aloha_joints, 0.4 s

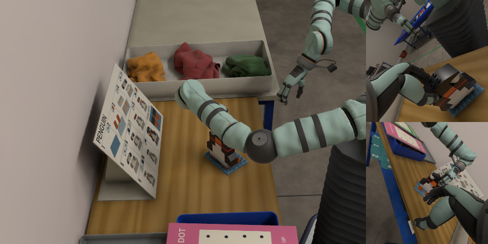R joints 88 45 -80 131 73 -70 77, 343 22 185, 0 0 -100, 54 84 0, 45, tips 12 10 104, 20 68 105, 5 68 105. L joints 61 47 -41 67 143 -116 -48, 518 219 143, 0 0 -100, 42 91 0, 26, tips 13 -15 105, 21 -54 105, 5 -53 104. Torso joints 268. Base. Camera 23 1171 1083, 42 -63 -65, -86 -51 -7
[1.070, 0.818, -0.714, 1.176, 2.490, -2.032, -0.832, 0.32, 0.013, -0.015, 0.105, 0.021, -0.054, 0.105, 0.005, -0.053, 0.104, 1.533, 0.788, -1.399, 2.291, 1.275, -1.218, 1.339, 0.55, 0.012, 0.010, 0.104, 0.020, 0.068, 0.105, 0.005, 0.068, 0.105, 0.268, 0.000, 0.000, 0.000]

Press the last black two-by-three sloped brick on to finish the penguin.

[1.073, 0.827, -0.715, 1.190, 2.503, -2.037, -0.818, 0.35, 0.013, -0.013, 0.105, 0.020, -0.055, 0.105, 0.005, -0.055, 0.105, 1.537, 0.788, -1.398, 2.298, 1.276, -1.223, 1.347, 0.56, 0.013, 0.010, 0.104, 0.020, 0.068, 0.105, 0.005, 0.068, 0.105, 0.267, 0.000, 0.000, 0.000]
